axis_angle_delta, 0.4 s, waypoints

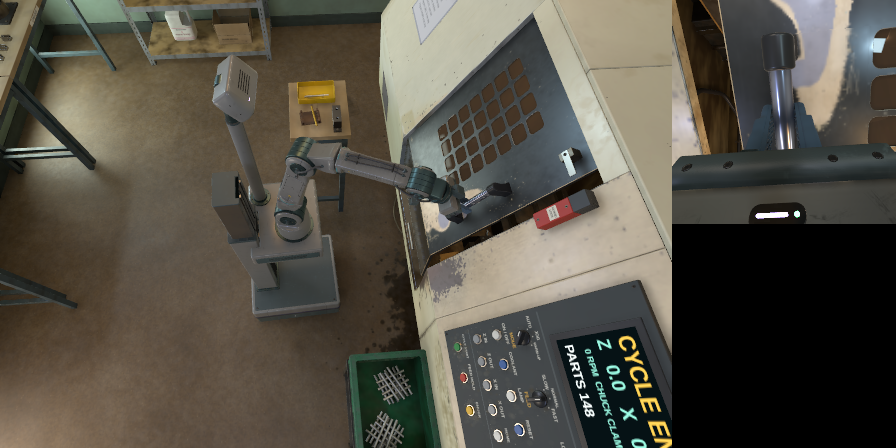R 606 -215 498, 75 -8 -65, 9 100 -2, 22. Base. Camera 131 -704 1545, 6 41 -91, 99 -13 1

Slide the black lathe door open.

position: 0.9 13.7 -0.1; rotation: 0.22 0.29 0.93 2.1; gripper: 0.0
base: 0.0 0.0 0.3
